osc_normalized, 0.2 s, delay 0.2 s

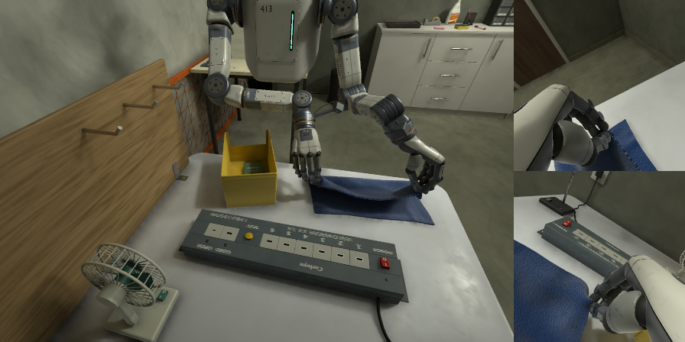R 386 175 797, 25 22 -94, 96 11 28, 0, tips 15 45 123, 20 58 126, 5 52 124, -12 49 122, -28 51 109. L 388 440 807, 27 7 -96, -3 -100 -8, 0, tips 17 -44 122, 20 -59 125, 4 -58 125, -13 -54 122, -27 -56 109. Camera 959 167 1259, -75 -22 -62, -25 97 -3

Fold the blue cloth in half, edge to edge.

[0.043, 0.000, -0.078, -0.014, 0.057, -0.026, 1.00, 0.000, 0.000, 0.000, 0.000, 0.000, 0.000, 0.000, 0.000, 0.000, 0.000, 0.000, 0.000, 0.000, 0.000, 0.000, 0.054, -0.001, -0.096, 0.017, 0.078, 0.000, 1.00, 0.000, 0.000, 0.000, 0.000, 0.000, 0.000, 0.000, 0.000, 0.000, 0.000, 0.000, 0.000, 0.000, 0.000, 0.000]
